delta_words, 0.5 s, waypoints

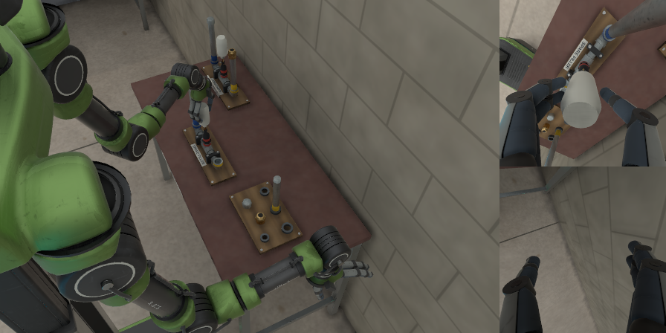R 233 1122 507, 54 83 14, 79 -56 24, 126, tips 0 -75 146, 12 74 147, -12 74 147. L -192 1161 1205, -2 100 -3, 54 3 84, 50, tips 0 35 146, 12 -33 146, -12 -33 146. Base. Camera 2129, -1 78 63, 100 1 0

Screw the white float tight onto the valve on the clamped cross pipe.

R right 0 L right 1 down 1 away 1 ccw 1 close 9t500495500i500505501m500504501 B500500500
